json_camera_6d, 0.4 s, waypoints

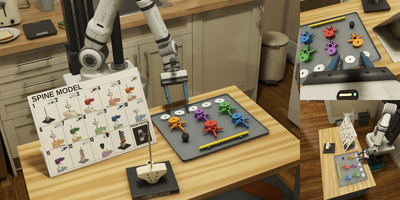R 117 2 1797, 17 97 -19, -98 15 -13, 64. Base. Camera 1893, -6 -84 -54
{"arm": {"position": [0.117, 0.002, 1.797], "rotation": [0.094, -0.206, -0.974, -0.980, 0.152, -0.127], "gripper": 0.064}, "base": [0.000, 0.000, 0.000]}

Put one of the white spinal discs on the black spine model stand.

{"arm": {"position": [0.117, 0.007, 1.799], "rotation": [0.086, -0.206, -0.975, -0.982, 0.145, -0.117], "gripper": 0.064}, "base": [0.000, 0.000, 0.000]}
